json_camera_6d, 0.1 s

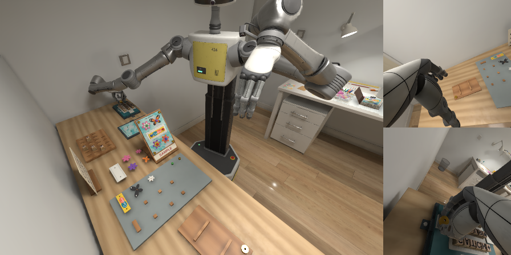R -615 -232 1383, 5 78 63, 88 -33 34, 20, tips 16 33 134, 27 68 135, 7 70 135, -11 46 60. L 158 -75 462, 4 78 63, 52 -55 65, 104, tips 9 10 133, 25 -112 135, 7 -113 135, -11 -113 131. Base. Camera 712, -4 -78 -63
{"right": {"position": [-0.615, -0.232, 1.383], "rotation": [-0.471, -0.536, 0.701, 0.881, -0.328, 0.341], "gripper": 0.020, "thumb": [0.016, 0.033, 0.134], "index": [0.027, 0.068, 0.135], "middle": [0.007, 0.070, 0.135], "ring": [-0.011, 0.046, 0.060]}, "left": {"position": [0.158, -0.075, 0.462], "rotation": [-0.852, -0.301, 0.429, 0.523, -0.555, 0.648], "gripper": 0.104, "thumb": [0.009, 0.010, 0.133], "index": [0.025, -0.112, 0.135], "middle": [0.007, -0.113, 0.135], "ring": [-0.011, -0.113, 0.131]}, "base": [0.000, 0.000, 0.000]}

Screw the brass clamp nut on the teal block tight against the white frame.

{"right": {"position": [-0.615, -0.233, 1.383], "rotation": [-0.494, -0.528, 0.691, 0.868, -0.340, 0.361], "gripper": 0.022, "thumb": [0.015, 0.030, 0.134], "index": [0.026, 0.070, 0.135], "middle": [0.007, 0.072, 0.135], "ring": [-0.011, 0.046, 0.060]}, "left": {"position": [0.158, -0.075, 0.462], "rotation": [-0.852, -0.302, 0.429, 0.523, -0.554, 0.648], "gripper": 0.104, "thumb": [0.009, 0.010, 0.133], "index": [0.025, -0.112, 0.135], "middle": [0.007, -0.113, 0.135], "ring": [-0.011, -0.113, 0.131]}, "base": [0.000, 0.000, 0.000]}
